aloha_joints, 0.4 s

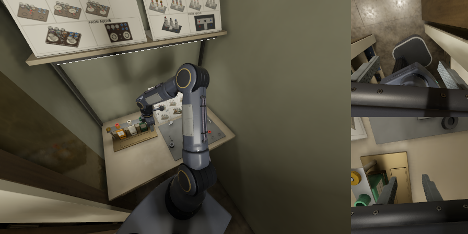R joints 17 33 13 99 -35 52 129, 472 -278 152, 0 0 -100, -93 38 0, 46. L joints 6 -33 -12 112 -26 94 35, 169 385 390, 0 0 -100, 82 -57 0, 110. Torso joints 587. Base. Head -45 48. Camera 27 -56 779, 47 -47 -75, -71 -70 0
[0.101, -0.582, -0.213, 1.952, -0.449, 1.648, 0.618, 1.00, 0.294, 0.572, 0.230, 1.727, -0.611, 0.916, 2.251, 0.42, 0.587, 0.000, 0.000, 0.000, -0.793, 0.843]

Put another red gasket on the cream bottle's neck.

[0.101, -0.582, -0.212, 1.952, -0.449, 1.648, 0.619, 1.00, 0.601, 0.407, 0.237, 1.942, -0.624, 0.766, 1.890, 0.42, 0.587, 0.000, 0.000, 0.000, -0.792, 0.843]
